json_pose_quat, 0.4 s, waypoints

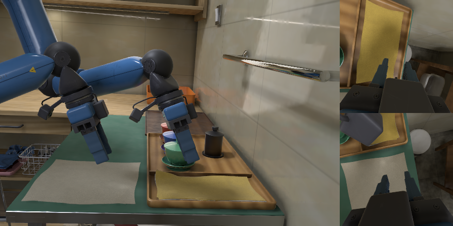R 464 81 904, 36 15 -92, 39 -92 0, 39. L 647 164 905, 45 -5 -89, 38 -89 25, 39. Base. Camera 827 -518 1159, -32 92 -22, 94 34 6
{"right": {"position": [0.464, 0.081, 0.904], "rotation": [0.038, -0.960, -0.197, -0.197], "gripper": 0.039}, "left": {"position": [0.647, 0.164, 0.905], "rotation": [0.079, 0.947, 0.220, 0.218], "gripper": 0.039}, "base": [0.000, 0.000, 0.000]}

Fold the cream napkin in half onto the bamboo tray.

{"right": {"position": [0.423, 0.027, 0.882], "rotation": [0.038, -0.963, -0.194, -0.181], "gripper": 0.045}, "left": {"position": [0.607, 0.107, 0.882], "rotation": [0.026, 0.960, 0.205, 0.190], "gripper": 0.045}, "base": [0.000, 0.000, -0.001]}
